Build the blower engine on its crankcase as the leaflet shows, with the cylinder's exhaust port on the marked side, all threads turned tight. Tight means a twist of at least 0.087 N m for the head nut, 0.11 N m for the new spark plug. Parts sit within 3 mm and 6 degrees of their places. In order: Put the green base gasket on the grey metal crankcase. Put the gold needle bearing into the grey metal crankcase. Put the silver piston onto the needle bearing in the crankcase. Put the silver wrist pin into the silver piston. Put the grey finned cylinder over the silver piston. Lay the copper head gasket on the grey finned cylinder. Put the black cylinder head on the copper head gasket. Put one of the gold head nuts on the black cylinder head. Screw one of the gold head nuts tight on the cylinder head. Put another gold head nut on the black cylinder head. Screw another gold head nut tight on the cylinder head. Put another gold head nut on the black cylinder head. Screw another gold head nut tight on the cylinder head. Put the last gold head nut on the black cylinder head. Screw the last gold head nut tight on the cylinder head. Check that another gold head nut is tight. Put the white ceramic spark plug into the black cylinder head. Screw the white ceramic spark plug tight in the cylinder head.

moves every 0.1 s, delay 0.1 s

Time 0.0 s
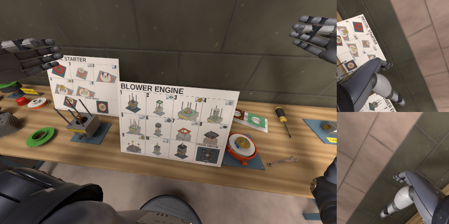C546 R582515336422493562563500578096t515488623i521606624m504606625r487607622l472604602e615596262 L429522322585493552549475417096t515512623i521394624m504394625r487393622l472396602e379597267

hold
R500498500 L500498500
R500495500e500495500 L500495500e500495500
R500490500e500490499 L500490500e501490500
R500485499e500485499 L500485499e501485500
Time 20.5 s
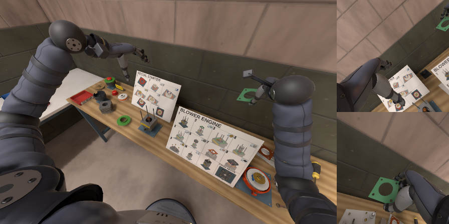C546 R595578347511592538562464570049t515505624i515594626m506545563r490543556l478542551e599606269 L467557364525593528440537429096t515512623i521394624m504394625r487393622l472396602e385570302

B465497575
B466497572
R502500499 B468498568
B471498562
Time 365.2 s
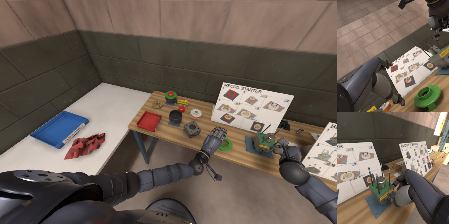C546 R638639318507577564596477517006t515532624i516562625m506544574r490540566l478539560e629593207 L573647335556548568463587468096t515512623i521395625m504394625r488393622l472397603e460633274

R490476504492494493500 L488494510493502508500
R491476503492494493500 L489492511494503508500
R490473504492493492500 L489492512494503509500
R488469505492492492500e507486509 L488493513493503511500
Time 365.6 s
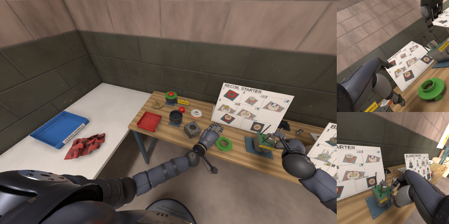C546 R634628320511583555591469528006t515532624i516562625m506544574r490540566l478539560e631589210 L568645340551561560451578461096t515512623i521396625m504394625r488393622l472395602e457635271

R487467506492491492500 L487495513491503512500
R485461506492489492500 L485496515489504513500
R482453506491486491500 L482496519487505515500
R480447506492484491500t500500501 L479498522485506517500
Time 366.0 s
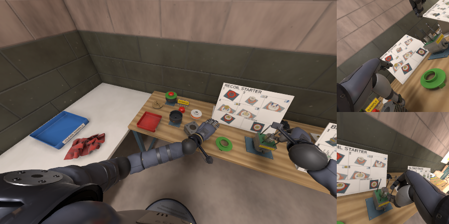C546 R628614321515588546582463544006t515532624i516562625m506544574r490540566l478539560e634583213 L562642345542577549437563455096t515512623i521396625m504394625r488393622l472395602e448627291

R479446507494483492500 L477502523484506517500
R480447507497482492500 L476507525484507517500
R480447506499482493500 L476510526484507516500
R480447506499482493500e504485511 L477511525484506515500
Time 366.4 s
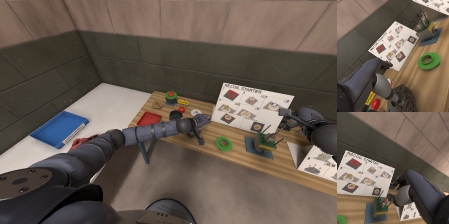C546 R620590324516589542562458566006t515532625i516562625m506544574r490540566l478539560e636577219 L551644355523594527420534451096t515512623i521396625m504394625r488393622l472395602e442608313

R481447506500482493500 L480512522485506513500
R482450505501484493500 L484510518488505511500
R483455505501485494500 L488508513491504508500
R486464504501488495500 L493504508494502504500
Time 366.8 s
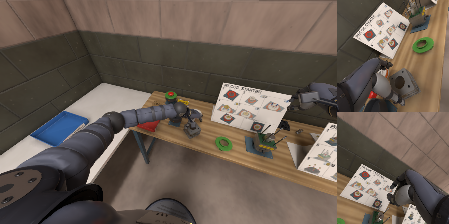C546 R611567326514588546538452579006t515532625i516562625m506544574r490540566l478539560e637572225 L541650364504600505411506454096t515512623i521396625m504394625r488393622l472395602e443594323

R490474503501491496500
R494485501500495497500
R497494500
hold
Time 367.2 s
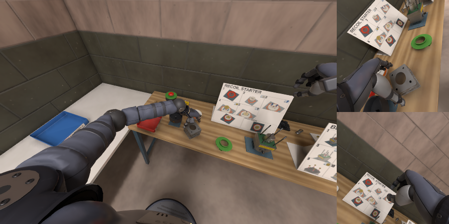C546 R606555328514587548523450584006t515532625i516562625m506544574r490540566l478539560e637570232 L539651366501600500410501456096t515512623i521396625m504394625r488393622l472395602e445593324

R501500500
hold
hold
hold
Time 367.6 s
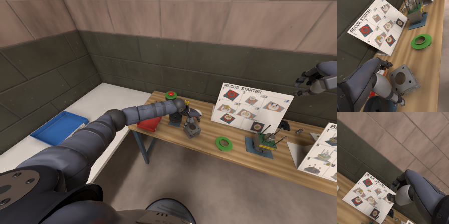C546 R606555328514587548523450584006t515532625i516562625m506544574r490540566l478539560e637570232 L539651366501600500410501456096t515512623i521396625m504394625r488393622l472395602e445593324

L504509499
L508517497500500501500
L509521497
L508522497
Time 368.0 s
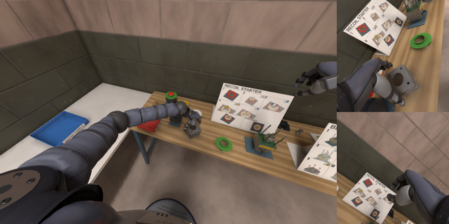C546 R606555328514587548523450584006t515532625i516562625m506544574r490540566l478539560e637570232 L542656365500600500410500456096t515512623i521396625m504394625r488393622l472395602e447594323

L505520498
L502517499
L500516500
R499500500 L500514500
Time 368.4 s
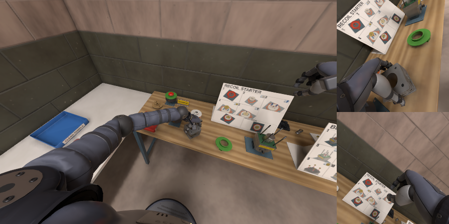C546 R606555328514587548523450584006t515532625i516562625m506544574r490540566l478539560e637570232 L543664364500600500410500456096t515512623i521396625m504394625r488393622l472395602e451598321

L499508500
hold
L499502500
hold
hold
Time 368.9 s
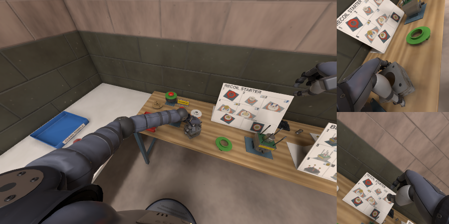C546 R606555328514587548523450583006t515532625i516562625m506544574r490540566l478539560e637570232 L544667365500600500410500455096t515513623i521394624m504394625r488393622l472395602e453600320

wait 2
Lt500494502m500505500r500505500l500504502
hold
Lr500505500
Lt500499500m500505500r500505500
Lm500505500r500505500
Lm500505500r500505500l500496498
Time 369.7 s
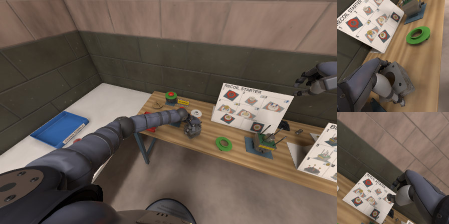C546 R606555328514587548523450583006t515532625i516562625m506544574r490540566l478539560e637570232 L544667365500600500410500456096t515512623i521393624m504399625r488400622l472399604e453600320

Lm500505500r500505500
Lm500505500r500505500
Lm500505500r500501500
Lt500481504i500506502m500502500l500501500
Lt500467504i500513504m500505500r500499500l500501501
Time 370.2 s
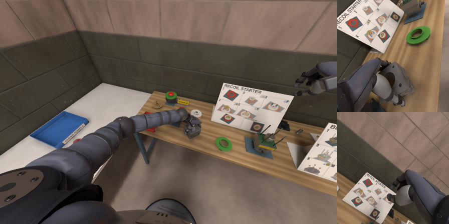C546 R606555328514587548523450584006t515532625i516562625m506544574r490540566l478539560e637570232 L544667365500600500410500456096t515513623i521394624m504405625r488405621l472395602e453600320

Lt501456502i499519504m500509500r500502500l500501501
Lt501461501m500511500r500506501
Li499519504m500513499r500509501
Lt500466501i500518504l500502501
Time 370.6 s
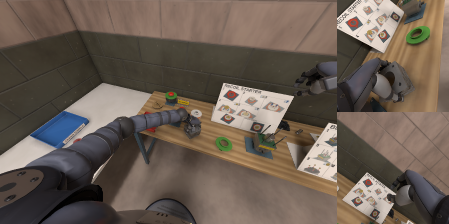C546 R606555328514587548523450583006t515532625i516562625m506544574r490540566l478539560e637570232 L543667365500600500410500456088t516503625i521397625m504404626r487403621l472397603e453600320

Ll500502501
hold
L500495500i500520504l500503501
L500484500
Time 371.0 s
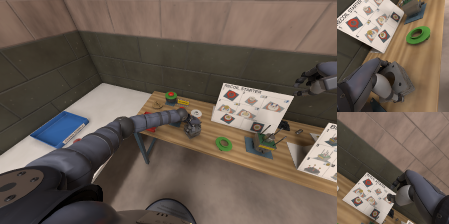C546 R606555328514587548523450583006t515532625i516562625m506544574r490540566l478539560e637570232 L543667365500600500410500456089t516504624i521396625m504405625r487405622l472400605e452600320

L500473500501499499500e491488508
L497468499502497498500t498465500i500516503l499501501
L490467497503492498500
L483467495506486496500
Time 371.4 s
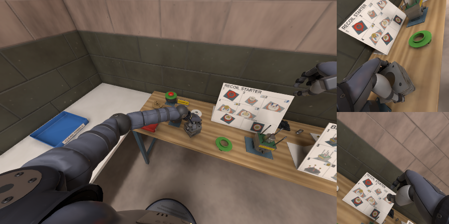C546 R606555328514587548523450584006t515532625i516562625m506544574r490540566l478539560e637570232 L542659364501600501411501454087t517504624i520399626m504405625r487406622l472403606e448596321

L477467494507480493500t496466500r501507500
L473468493507477492500i501515503l501500500
L471465494506475492500
L471464493505475492500
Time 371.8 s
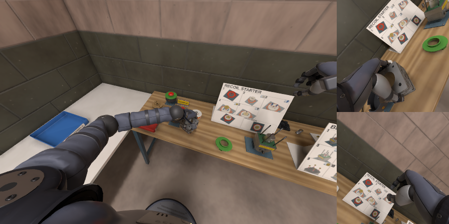C546 R606555328513587548523450584006t515532625i516562625m506544574r490540566l478539560e637570232 L533645362508599512428514432086t516504624i520399626m504405625r488405622l472402606e434598319

L471464493503474493500
L471465493501474494500
L470465494500474494500
L470464494500474494500e497499500
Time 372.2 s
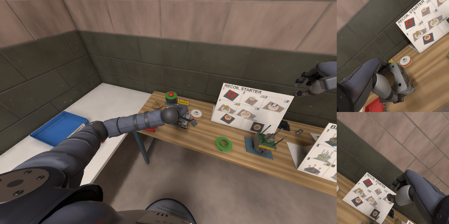C546 R606555328514587548523450584006t515532625i516562625m506544574r490540566l478539560e637570232 L521629360513597522462525411086t515504624i521399626m504405625r488405622l473401605e425601315

L470464494499474494500e500497503
L470464493498474494500e504497504
L472466493498475494500e506497504
L474468494499477494500t499466501l499501501e507497505
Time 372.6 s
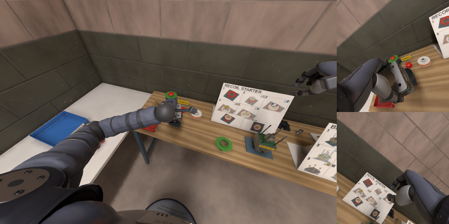C546 R606555328514587548523450584006t515532625i516562625m506544574r490540566l478539560e637570232 L507614358514596526503526403086t515504624i521399626m504405625r488405622l473401605e424601315

L479474495500481495500e507497505
L485481496499487497500e500485510
L491488498499492498500e494476513
L496494499e495483509
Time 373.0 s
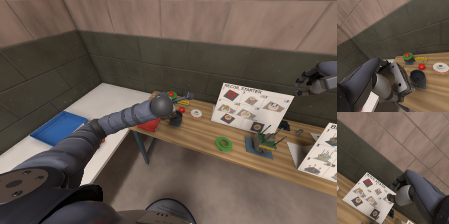C546 R606555328514587548523450584006t515532625i516562625m506544574r490540566l478539560e637570232 L498603356514594530532524408087t515504624i521399626m504405625r488405622l472402605e425598317

hold
hold
L500498499500500501500
hold
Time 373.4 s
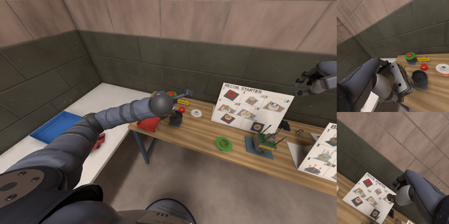C546 R606555328514587548523450584006t515532625i516562625m506544574r490540566l478539560e637570232 L497602355514594530535523409086t514504624i521399626m504405625r488405622l472402605e424594319

hold
B500500501
B500500505
Lt500466501i500513503m501512500l499502501 B500500512
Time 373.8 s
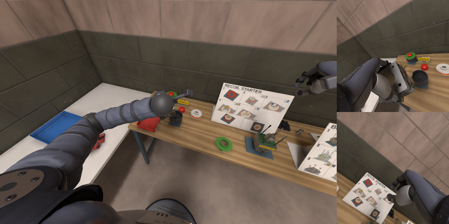C546 R606555328514587548523450584006t515532625i516562625m506544574r490540566l478539560e637570232 L496602355514595530535524409086t515504624i521399626m504405625r488405622l472402605e424593319

L500499500 B500500519
B500500526
R498499500 L498499500 B500500531
L498498499 B500500537
